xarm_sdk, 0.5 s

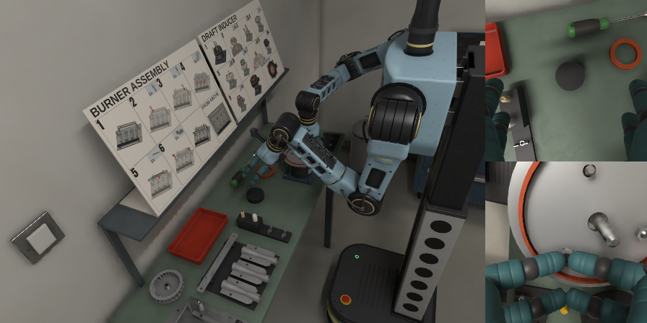R 369 -77 88, 2 -7 -100, 97 23 0, 1, tips 19 -8 108, 19 9 109, -19 6 108, -19 -7 108. L 447 185 185, 48 -12 -87, -25 -97 0, 112, tips 19 66 131, 19 -66 131, -19 -66 131, -19 66 132. Base. Camera 49 920 876, 42 -66 -62, -89 -44 -13
right.set_servo_cartesian([368.8, -77.0, 87.6, 180.0, 4.2, 103.3])
right.set_gripper_position(8)
right.move_thumb(18.6, -8.0, 108.5)
right.move_index(18.6, 9.3, 108.6)
right.move_middle(-18.6, 6.4, 108.4)
right.move_ring(-18.6, -7.0, 108.2)
left.set_servo_cartesian([446.9, 185.4, 184.8, 179.9, -29.9, -14.2])
left.set_gripper_position(850)
left.move_thumb(18.5, 66.4, 131.4)
left.move_index(18.6, -66.0, 131.2)
left.move_middle(-18.6, -65.8, 131.1)
left.move_ring(-18.6, 65.9, 131.5)
base.move(0.0, 0.0, 0.0)

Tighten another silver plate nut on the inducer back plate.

right.set_servo_cartesian([347.1, -68.1, 86.8, 180.2, 4.5, 30.2])
right.set_gripper_position(3)
right.move_thumb(18.6, -3.6, 106.0)
right.move_index(18.6, 1.9, 105.0)
right.move_middle(-18.6, 1.1, 104.8)
right.move_ring(-18.6, -0.9, 104.7)
left.set_servo_cartesian([447.1, 185.7, 184.7, 180.0, -29.9, -14.2])
left.move_thumb(18.5, 66.0, 131.2)
left.move_index(18.6, -66.4, 131.0)
left.move_ring(-18.6, 65.6, 131.4)
